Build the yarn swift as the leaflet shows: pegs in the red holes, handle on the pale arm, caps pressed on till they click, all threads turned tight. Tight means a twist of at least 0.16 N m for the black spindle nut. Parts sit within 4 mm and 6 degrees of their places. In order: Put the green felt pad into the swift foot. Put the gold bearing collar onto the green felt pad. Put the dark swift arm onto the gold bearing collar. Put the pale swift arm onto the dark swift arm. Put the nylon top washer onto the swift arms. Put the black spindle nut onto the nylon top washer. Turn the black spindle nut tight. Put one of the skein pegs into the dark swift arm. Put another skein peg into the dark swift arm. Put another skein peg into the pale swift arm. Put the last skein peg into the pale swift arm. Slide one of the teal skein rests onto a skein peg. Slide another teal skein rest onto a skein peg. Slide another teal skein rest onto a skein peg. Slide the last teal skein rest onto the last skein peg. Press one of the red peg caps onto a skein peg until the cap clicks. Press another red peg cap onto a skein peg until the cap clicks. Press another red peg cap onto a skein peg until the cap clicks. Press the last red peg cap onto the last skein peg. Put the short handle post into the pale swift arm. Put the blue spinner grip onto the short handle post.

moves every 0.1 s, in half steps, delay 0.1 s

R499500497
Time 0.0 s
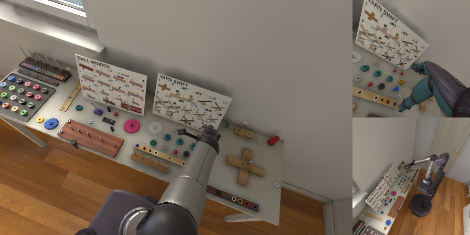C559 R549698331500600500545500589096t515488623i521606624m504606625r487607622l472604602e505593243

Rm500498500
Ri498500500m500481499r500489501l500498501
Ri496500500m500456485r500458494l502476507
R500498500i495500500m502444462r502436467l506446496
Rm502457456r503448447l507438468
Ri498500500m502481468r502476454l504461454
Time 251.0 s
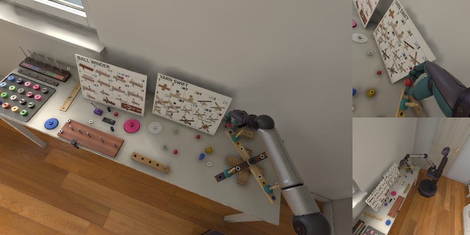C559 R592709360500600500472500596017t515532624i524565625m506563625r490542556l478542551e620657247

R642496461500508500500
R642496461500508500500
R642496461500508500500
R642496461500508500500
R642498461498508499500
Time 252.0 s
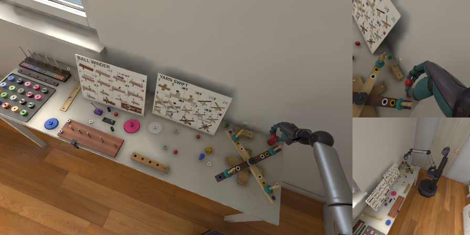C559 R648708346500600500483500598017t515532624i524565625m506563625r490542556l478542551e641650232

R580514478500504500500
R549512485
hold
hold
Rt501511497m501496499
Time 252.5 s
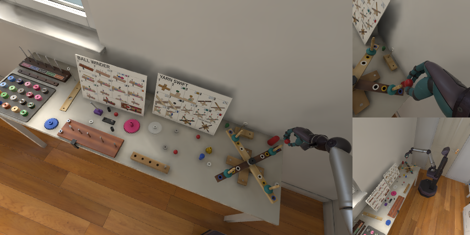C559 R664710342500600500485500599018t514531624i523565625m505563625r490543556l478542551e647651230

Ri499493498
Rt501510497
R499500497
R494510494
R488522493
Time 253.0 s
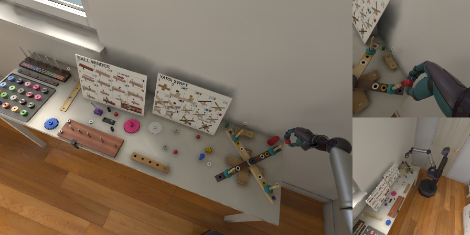C559 R664711342500600500485500599018t514531624i523565625m506563625r490543556l478542551e647651230

R488530493
R492530493
R498528496t502510497
R499524497
R501524498
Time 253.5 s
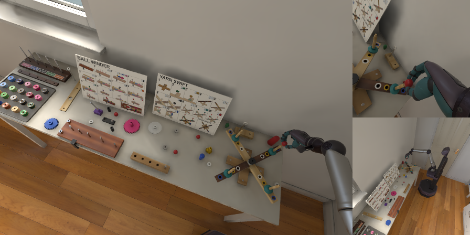C559 R663716341500600500485500599018t514531624i523565625m506563625r490543556l478542551e647650230

R501524498t501513496i499492497m500495498
R503528499t502522493i499488496m500491496
R504532500t503527490i498485495m499488495
R504534500t505533485i497482493m499485493
R504530500t505534484
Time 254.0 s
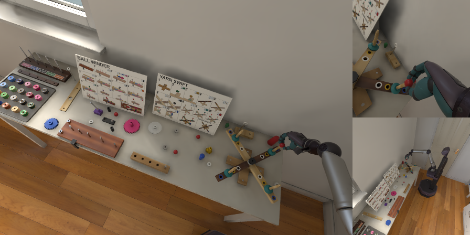C559 R663721341500600500485500599017t514532624i524564625m506563625r490543556l478542551e648651231

R504530498t505534484i497480493m500484493
R504528498
R502526497
hold
hold
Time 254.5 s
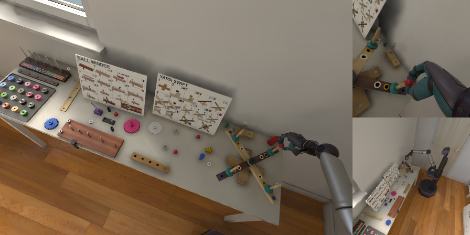C559 R664724342500600501486499599016t514533624i524564625m507563625r490543556l478542551e649652232

hold
R498510496t505531486i497481493m498485493
R496498495t505528489i497484495m499487495
R494486494t504522492i498487496m499490496l500500499
R495478492t504517494i498489496m500492497
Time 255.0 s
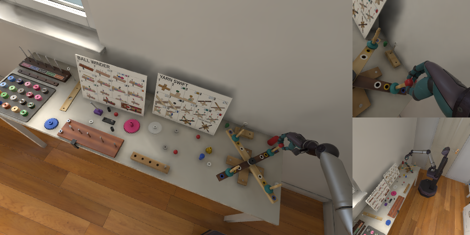C559 R664724342500600501485499599016t514532624i524564625m506563625r490543556l478542551e649652231

R495472492t503514496i498490497m500493498
R495470492t503512497i498491498m500494498
R496470495t502512497i498492498m500495498
R498472496
R499480497t502511497i499493498m500497499
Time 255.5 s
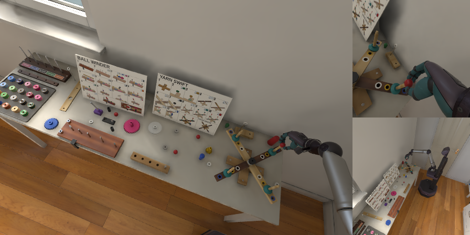C559 R663719341500600500485500599018t515530624i524564625m506562625r490543556l478542550e647651230

hold
Rt501510497
Ri498494498
Rm500497499
Rt502511497
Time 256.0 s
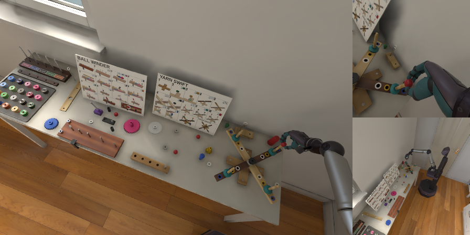C559 R663717341500600500485500599018t515530624i524564625m506562625r490543556l478542550e647651230

Rt502512497i499492498m500496499
Rt502514496m500495498
R501504498
R500508496
R500514496t501513496m500496498
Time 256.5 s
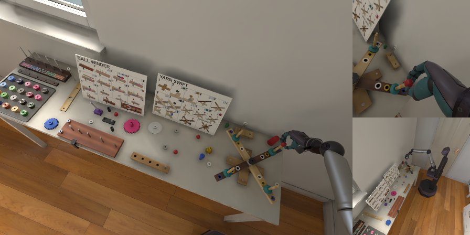C559 R663717341500600500485500599018t515531624i524564625m506562625r490543556l478542550e647651230

R500514493t501510498i499494498m500497499
R500512496t500503500i500498500m500499500
R500506496t500499500i500501500m500501500
Rt500497500i500503500m500503500
Rt500495500i500505500m500505500
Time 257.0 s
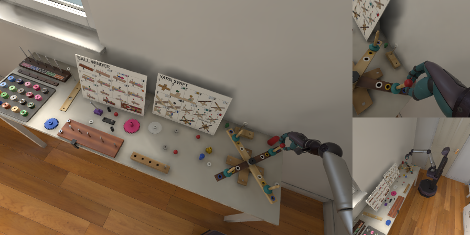C559 R663720340500600500485500599020t515529625i524565626m506563625r490543556l478542550e647651230

Rt500494500i500507500m500508500r500498503l501499503
Ri500504500m500505500r500499503l500499503
Ri500501500r500498507l501498506
Rr500499503l500499503
Rr500500502
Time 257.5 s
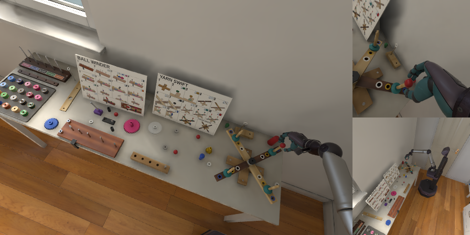C559 R663720340500600500485500599033t515523625i524571626m506570625r490541561l478540555e647651230

Rr500499503l501499503
hold
Rr500499503
Rr500500502l500500501
Rl500501501
R499496497
R499480497
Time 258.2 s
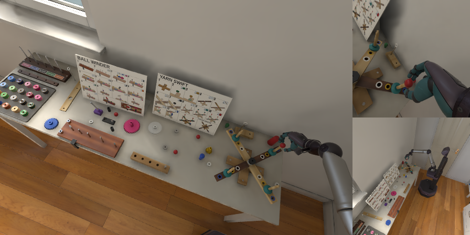C559 R663720340500600500485500599033t515523625i524570626m506570625r490540566l479539559e647651230

R496462500t500501500i500499500m500499500
R479442504
R454434510
R419448519
R389468527
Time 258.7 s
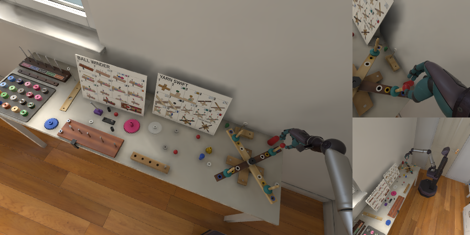C559 R659711341500600500485500599031t515524625i524570626m506570625r490540566l479539559e645650229

R370490532
R363500535500498500500
R360504536
R360506536
R359506535500498500500
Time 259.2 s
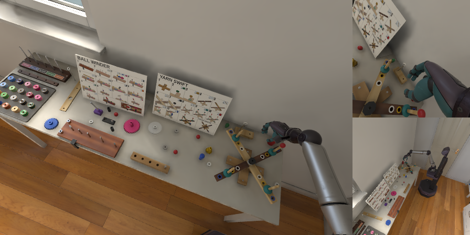C559 R633709349500600500485500599031t515524625i524570626m506570625r490540566l479539559e635649233

R359506535
R359506535
R359508535
R359506535502498501500
R359506535
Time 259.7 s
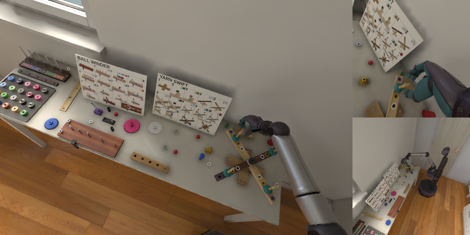C559 R605711356500600499484501599031t515524625i524570626m506570625r490540566l479539559e624652241

R359506535
R361508534500498500500
R361514534
R367526533500498500500
R381554529
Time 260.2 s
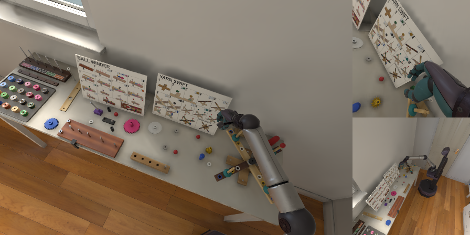C559 R577713364500600499483501598031t515524625i524570626m506570625r490540566l479539559e610662251

R401582523
R434610514
R461626507
R483636501
R494634499
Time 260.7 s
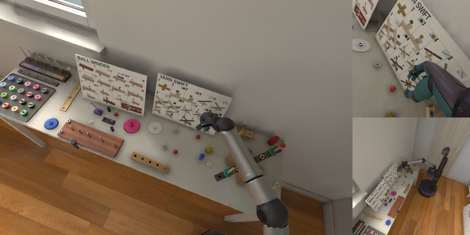C559 R561732368500600499482501598031t515524625i524570626m506570625r490540566l479539559e599673258

R499618497
R500592496
R500558496
hold
R501510498
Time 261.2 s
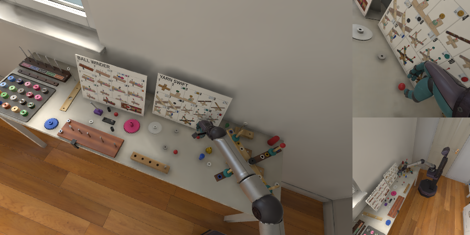C559 R560752368500600499482501598031t515524625i524570626m506569625r490540566l479539559e598678261

hold
hold
hold
R501510498
R503522499
R504536498
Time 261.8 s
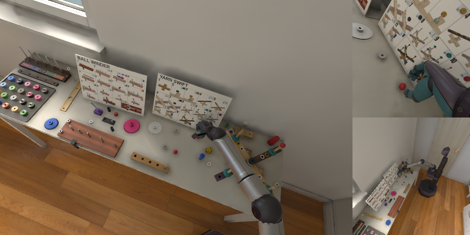C559 R560753368500600499482500598031t515524625i524570626m506569625r490540566l479539559e597679261

R504540498
R502538497
R501532498
R501520498
R501510498
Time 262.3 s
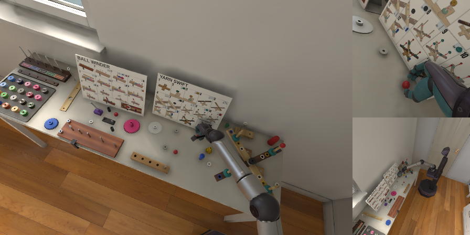C559 R560761369500600499482501598031t515524625i524570626m506569625r490540566l479539559e597681263

hold
R501502498
R501506498
R501510498t500506500i500494500m500495500
R501508498
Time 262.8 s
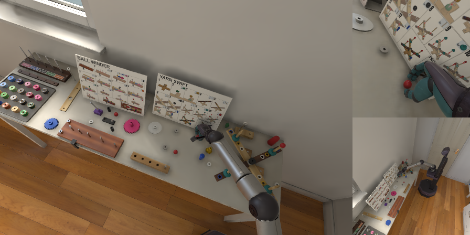C559 R560763369500600499482501598031t515524625i524570626m506569625r490540566l479539559e597682263

Rt500506500i500494500m500495500
Rt500502500i500498500m500499500
Rt501507498i499497499m500498499r500500499l500500499
Rt501508498i499496499m500498499r500500497l500500497
Rt501505498i499497499m500499499l501500497
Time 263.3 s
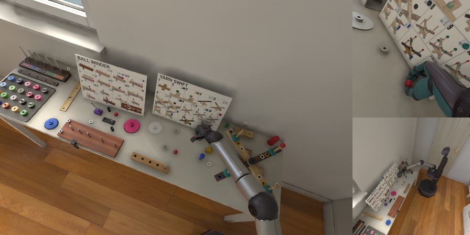C559 R560764369500600499482501598020t515529625i524564626m506564625r490540566l479539559e597683263

Rt501506498i499496498m500498499r500500497
Rt501507498i499495498r500500497l501501498
Rt501508498m500497499l500500498
Rr500500497l500500498
Rt501508498r500501497l500500498
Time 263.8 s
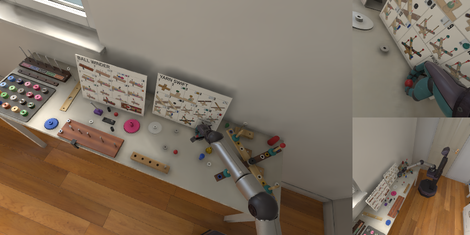C559 R560764369500600499482501598019t515530624i523564625m506564624r490540561l479540555e597683263

Ri500494499l500501498
hold
R500488496t500508498r500501498l500501498
R500476496
R501454498
